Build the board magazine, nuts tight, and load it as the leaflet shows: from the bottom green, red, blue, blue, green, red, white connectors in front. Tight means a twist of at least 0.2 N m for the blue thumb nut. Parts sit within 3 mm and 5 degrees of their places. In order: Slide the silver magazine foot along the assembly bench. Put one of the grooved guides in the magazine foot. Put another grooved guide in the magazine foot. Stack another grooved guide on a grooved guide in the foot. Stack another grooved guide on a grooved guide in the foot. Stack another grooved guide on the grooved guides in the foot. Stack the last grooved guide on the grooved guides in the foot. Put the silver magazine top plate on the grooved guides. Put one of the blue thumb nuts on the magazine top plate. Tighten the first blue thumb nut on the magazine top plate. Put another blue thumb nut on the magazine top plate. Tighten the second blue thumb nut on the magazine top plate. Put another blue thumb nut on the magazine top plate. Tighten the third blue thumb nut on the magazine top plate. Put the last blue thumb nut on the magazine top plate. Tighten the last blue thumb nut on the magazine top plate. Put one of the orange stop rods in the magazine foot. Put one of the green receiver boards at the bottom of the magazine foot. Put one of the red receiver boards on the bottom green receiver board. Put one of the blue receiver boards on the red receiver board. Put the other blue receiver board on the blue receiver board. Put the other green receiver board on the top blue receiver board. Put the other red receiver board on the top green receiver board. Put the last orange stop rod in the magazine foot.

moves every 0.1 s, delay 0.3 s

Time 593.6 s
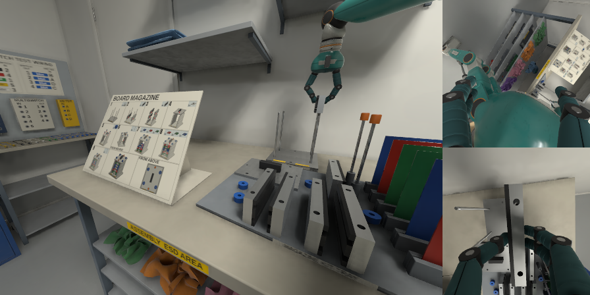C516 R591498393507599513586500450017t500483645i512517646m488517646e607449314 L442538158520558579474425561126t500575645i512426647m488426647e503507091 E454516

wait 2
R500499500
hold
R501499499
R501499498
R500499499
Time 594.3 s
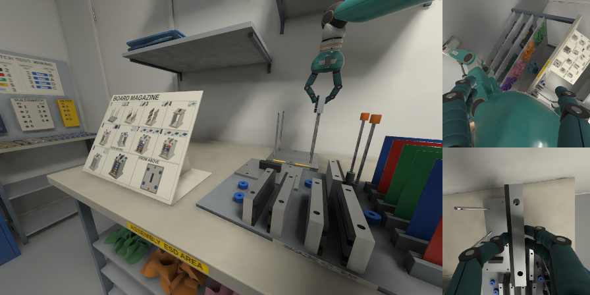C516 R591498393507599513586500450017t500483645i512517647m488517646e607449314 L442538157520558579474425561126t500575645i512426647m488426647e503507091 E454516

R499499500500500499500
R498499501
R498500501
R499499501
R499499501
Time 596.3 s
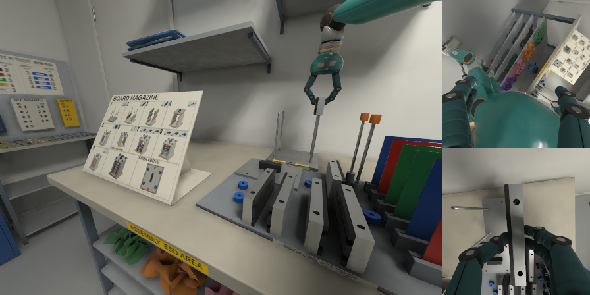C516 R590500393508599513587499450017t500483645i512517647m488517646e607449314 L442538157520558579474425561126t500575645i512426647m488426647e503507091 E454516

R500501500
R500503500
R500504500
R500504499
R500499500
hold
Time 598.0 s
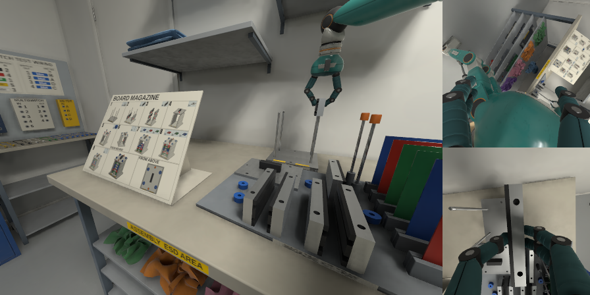C516 R591501393508599513587499450017t500483645i512517647m488517646e608449313 L442538157520558579474425561126t500575645i512426647m488426647e503507091 E454516

R498499501
R499499502
R500499501
R501500499
hold
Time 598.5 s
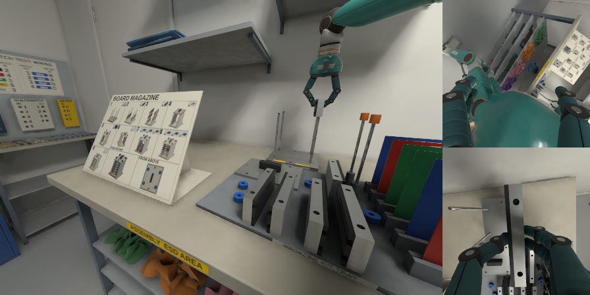C516 R590501393508599512586499450017t500483645i512517647m488517646e607449314 L442538157520558579474425561126t500575645i512426647m488426647e503507091 E454516

R502499498
R502499498
R500499497
R499500498
R498500500
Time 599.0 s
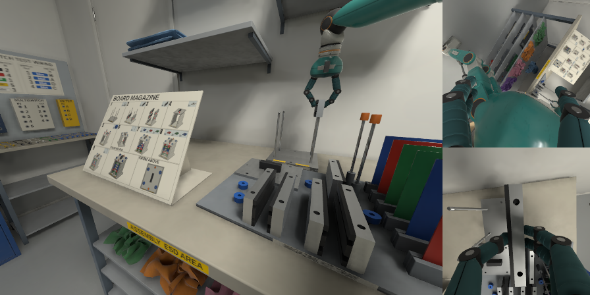C516 R591502393508599513587499450017t500483645i512517647m488517646e607449313 L442538157520558579474425561126t500575645i512426647m488426647e503507091 E454516

R497500501
R497499501
hold
R500499500
R501499500
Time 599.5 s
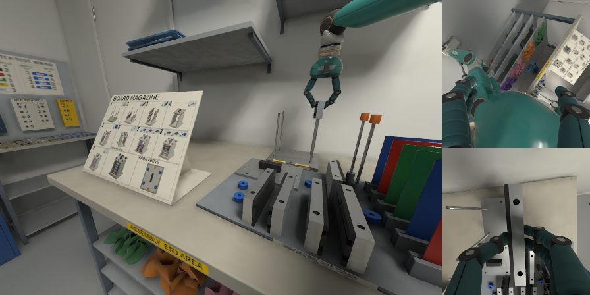C516 R590503393508599513586499450017t500483645i512517646m488517646e607449314 L442538157520558579474425561126t500575645i512426647m488426647e503507091 E454516

hold
hold
R500507499502500504500
R501515499505500508500
R501518499507500510500
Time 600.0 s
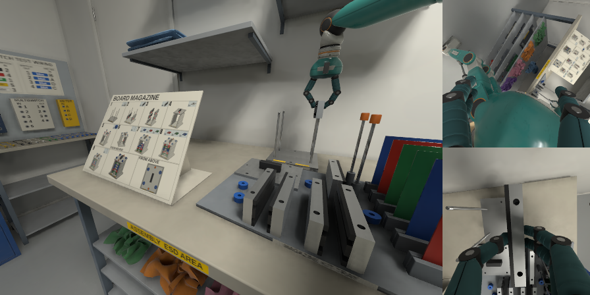C516 R591503393508599513587499450017t500483645i512517647m488517646e607449313 L442538157520558579474425561126t500575645i512426647m488426647e503507091 E454516

R500520499507500512500
R499526500505500510500
R499533501504500507500
R498539501t500534481i500475489m500475488
R497541501
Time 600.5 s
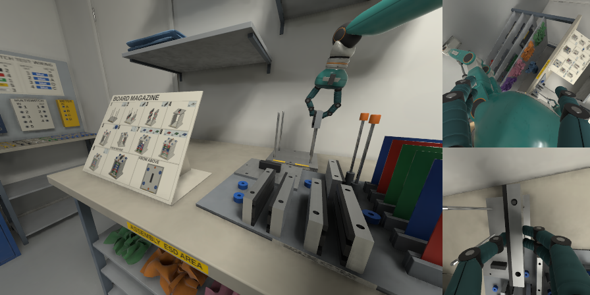C516 R591514393492597522585518451017t500481646i512515645m488516644e612446307 L442538158520558579474425561126t500575645i512426647m488426647e503507091 E454516

R497542501
R497539502
R497533502
R497525502
R497517502
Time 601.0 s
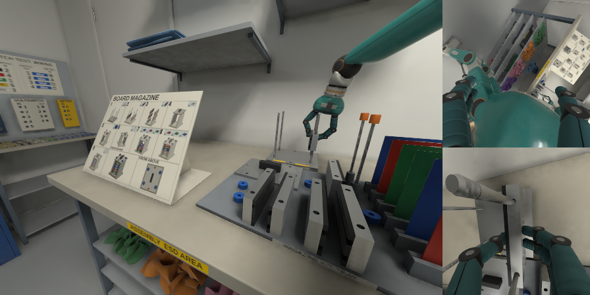C516 R592536392490597523585521451017t500481646i512515645m488516644e610450311 L442538158520558579474425561126t500575645i512426647m488426647e503507091 E454516

R497511502
hold
hold
R497499502
hold
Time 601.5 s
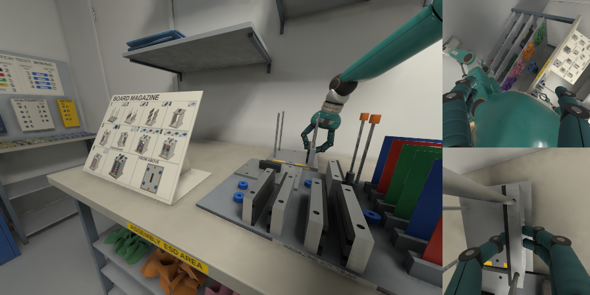C516 R592545392490597523585521451017t500481646i512515645m488516644e609452314 L442538158520558579474425561126t500575645i512426647m488426647e503507091 E454516

R497500502t500528486i500481493m500481492
Rt500510496i500493498m500493498
Rt500499500i500501500m500501500
R497499503t500498500i500502500m500501500
R498499502t500497500i500503500m500502500
Rt500496500i500503500m500502500
Rt500494500i500505501m500506501
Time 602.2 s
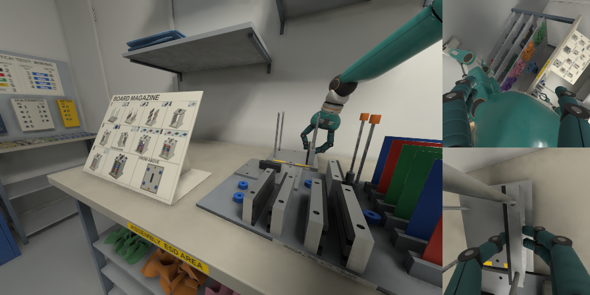C516 R591545392489596524584522451022t500479646i512518646m488519645e609452314 L442538158520558579474425561126t500575645i512426647m488426647e503507091 E454516

Rt500496499i500506500m500507501
Ri500506501m500508502
R500498500i500502500m500503501
R500487500m500499501
R501476499500502500500m500497500
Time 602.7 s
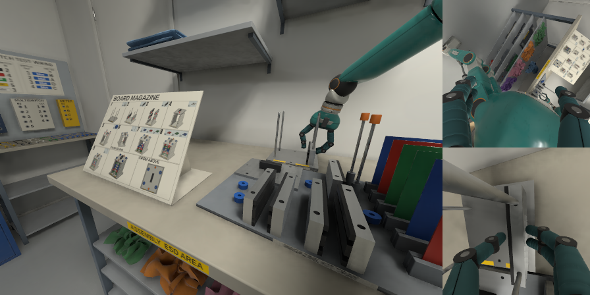C516 R591545393489596524584522451035t500474646i512525646m488526646e609452313 L442538157520558579474425561126t500575645i512426647m488426647e503507091 E454516

R505471494500510501500
R509471488500519503500
R514474482500524504500
R517479479500525504500e512483473
R516484480500520503500
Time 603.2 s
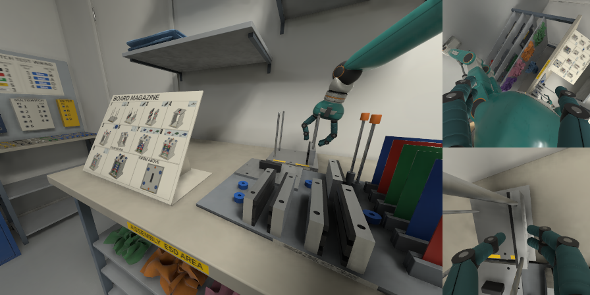C516 R593533390491596526576524439035t500473645i512525646m488525647e612447307 L442538157520558579474425561126t500575645i512426647m488426647e503507091 E454516

R513488484500514503500
R507493492500507502500
R502498498
hold
R500500500
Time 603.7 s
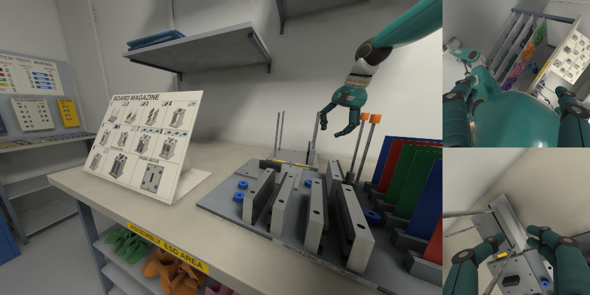C516 R600524382494595529551528419035t500473645i512525646m488525647e617439296 L442538158520558579474425561126t500575645i512426647m488426647e503507091 E454516

B501500499
B509503491
B523508477
B536513464
B542515458
B537513463
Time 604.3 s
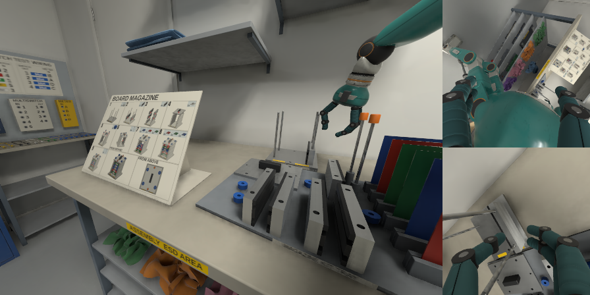C516 R600524382494595529551528419035t500473645i512525646m488525647e615439296 L442538158519558579475425561126t500575645i512426647m488426647e499507093 E454516

B524508476
R506501499500501500500 B509503491
hold
hold
hold
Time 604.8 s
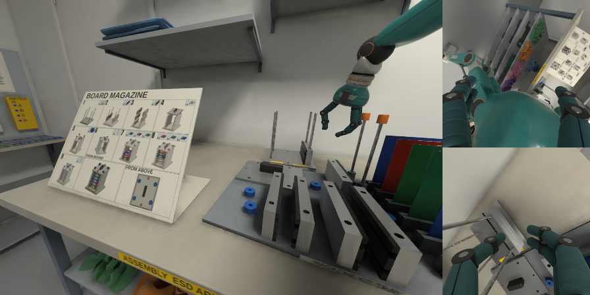C516 R601524382495596529551528419035t500473645i512525646m488525647e618439296 L442538158520558579474426562126t500575645i512426647m488426647e503506091 E454516

hold
hold
R500500500
hold
hold
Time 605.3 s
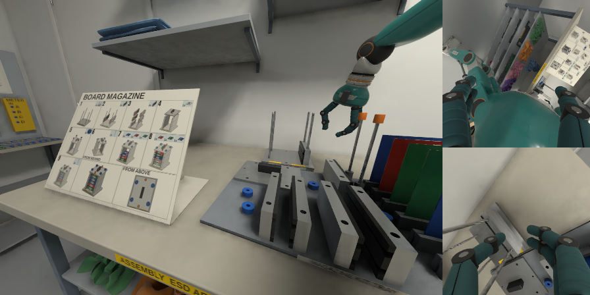C516 R601524382495596529550528418035t500473645i512525646m488525647e617439296 L442538157520558579474425561126t500575645i512426647m488426647e503506091 E454516

R496499494499490500500
R492499488499479500500
R490498485498472501500
R489499484497467501500
R489498486498464500500
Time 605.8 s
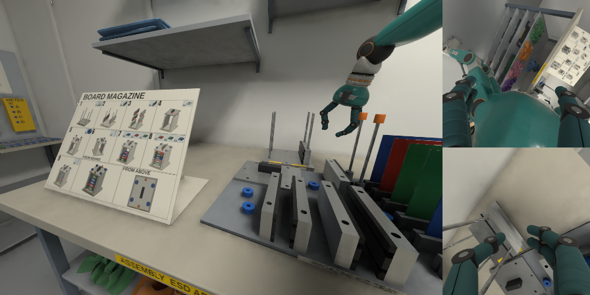C516 R599524380492596528559527424035t500473645i512525646m488525647e618439295 L442538157520558579474425561126t500575645i512426647m488426647e503506091 E454516

R490498487498464500500
R491499487497464499500
R491499488497464499500
R491499489498463499500
R491499489498463498500
